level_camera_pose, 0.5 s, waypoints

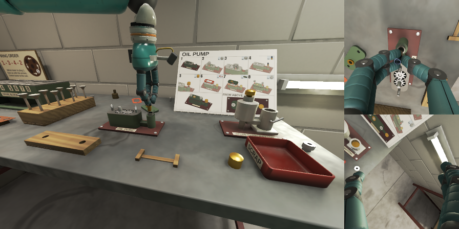R 403 -113 283, 19 82 53, 69 -50 53, 126, tips 0 -75 146, 12 74 147, -12 74 147. L -72 96 339, -3 99 13, -21 12 -97, 0, tips 0 7 145, 12 -9 146, -12 -9 146. Base. Camera 1021, 0 39 92, 100 0 0
R601472321519582553569450553126t500500500i500500500m500500500 L482524335497599513479512403000t500500500i500500500m500500500 B500500500

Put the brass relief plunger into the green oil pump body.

L482524335504600507480507402000t500497499i500502499m500503499
